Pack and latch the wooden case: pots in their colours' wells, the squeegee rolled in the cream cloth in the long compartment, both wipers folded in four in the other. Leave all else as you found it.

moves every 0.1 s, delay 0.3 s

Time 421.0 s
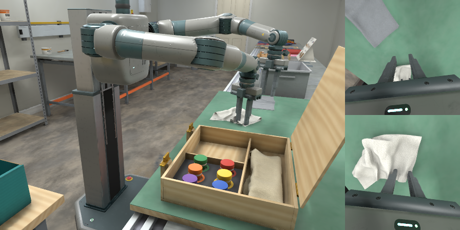C520 R582612525499600502564502423027e529525460 L619587556494600494567500426040e575505630

R495503503502500502493
hold
R496502502502500501497
R496502502
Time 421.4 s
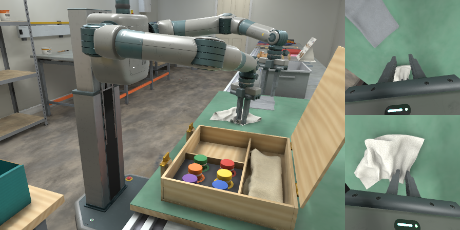C520 R581612526498600503564504423013e529526460 L619587556494600494567500426040e575505630

R496502502501500501496
R496502502e502501504
hold
R496502502
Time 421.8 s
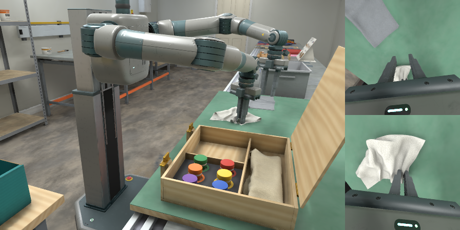C520 R581612526497600504564505423008e529526460 L619587556494600494567500426040e575505630

R496501502501500501497
hold
R497500501
R497500501500500500500
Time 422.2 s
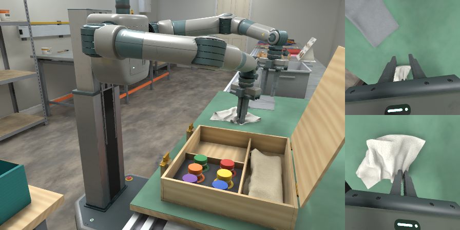C520 R580612527497600504564505423006e529525460 L619587556494600494567500426040e575505630

R497500501500500500497
hold
hold
hold
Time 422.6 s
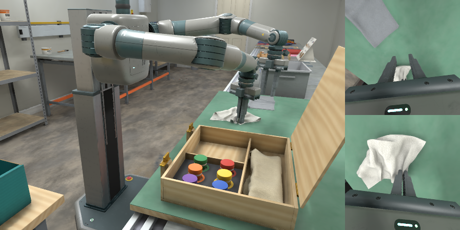C520 R580612527497600504564505423003e529525460 L619587556494600494567500426040e575505630

hold
R498498500504500495500 L494499495501501500500e500497493
R497497499507500490500 L489500491501502499500
R496496498510500486500 L481501484501503498500
R496496498511500484500 L475504478502504498497
R496496498511500484500 L471509475502504498500
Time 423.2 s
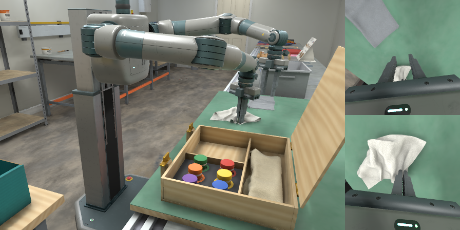C520 R580612527499600505564504423003e528525458 L618587555494600494567500426040e575504629

R496496499511500484500 L469514474502505498500
R496495498511501484500 L469520475502505498500
R496495499510501484500 L469525477502506497500
R497495499508500488500 L473530480502505497500
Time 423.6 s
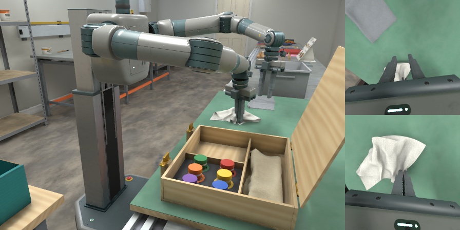C520 R579611526517597517565502424003e522527445 L610590548496600496564500423037e576503625

L477534484502505497500
L483536488501505498500
L488536493501504498500e502516486
L493530496
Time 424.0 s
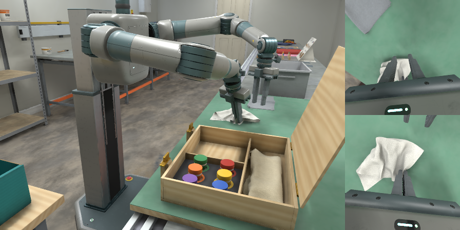C520 R578610526530592525564500423003e516530437 L603597542498600499559500420037e577506620

L495523498
L498516499
L499511500
L499508500500500500497
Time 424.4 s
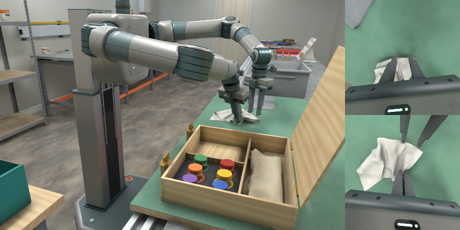C520 R579609526531591527565500424003e515530436 L599608539500600500556500417037e577511616

L499506500
L499504500
hold
hold
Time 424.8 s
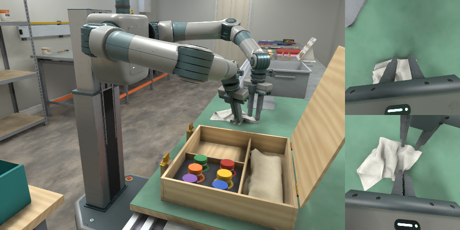C520 R579609526531591527565500424003e515530436 L599611539500600500556500417034e577513616

hold
L498501500500500500503
hold
hold
hold
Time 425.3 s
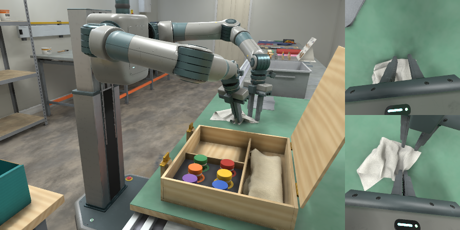C520 R578609526531591526565500424003e515530436 L599612539500600500556500417035e577513615

hold
hold
R499499501
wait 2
R496499498500501500500
R493499496500502500500
R490499493500503500500
R490500493500503500500
R491499495 L499496501
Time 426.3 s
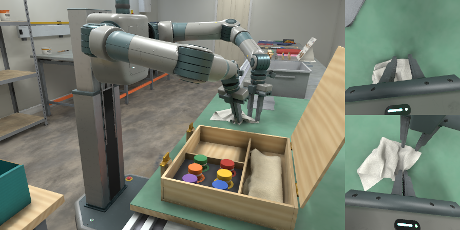C520 R578609526531591526564500423003e515530436 L599612539500600500556500417036e577513615

L499490500
L497486497500503500497
L495486492500506500500
R499499500 L493492489500507500500
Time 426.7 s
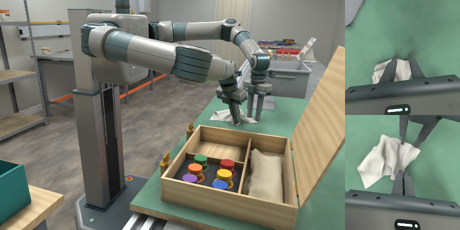C520 R576610524532591526562500422003e514530434 L599612539500600500556500417037e577513616

L493499488500507500500
L494506491
L496510495
L498511498500501500503
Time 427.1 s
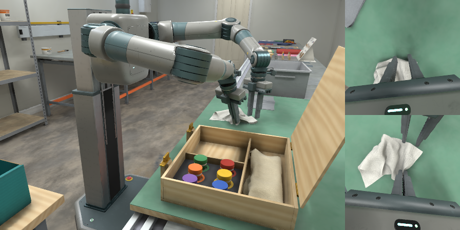C520 R575609524532591525562500421003e514530434 L598608537500600500552500414033e577511614

L499509500
hold
L499502500500500500497
hold
